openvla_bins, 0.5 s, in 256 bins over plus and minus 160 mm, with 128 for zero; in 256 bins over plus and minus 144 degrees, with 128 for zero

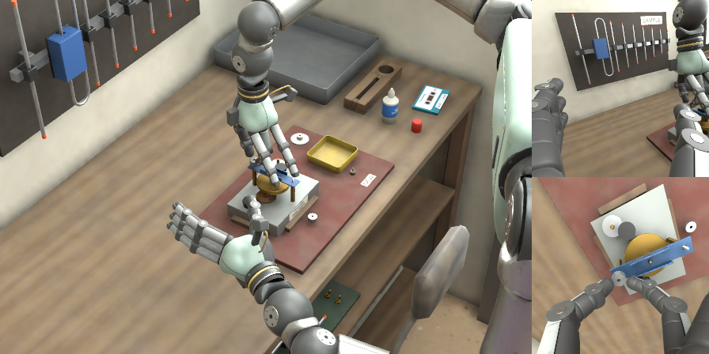R -23 -45 1772, 1 76 65, 59 53 -62, 14, tips 0 -17 145, 23 103 129, 0 15 147, -23 102 129. L -85 58 1502, -51 -66 55, 81 -17 55, 126, tips 0 76 145, 23 -74 147, 0 -74 147, -23 -74 147. Base. Camera 1249, -1 -76 -65

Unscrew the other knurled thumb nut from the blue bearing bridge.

128 128 129 128 168 163 29 128 128 128 128 128 128 128 128 128 128 128 128 128 128 128 128 128 128 255 128 128 128 128 128 128 128 128 128 128 128 128 128 128 128
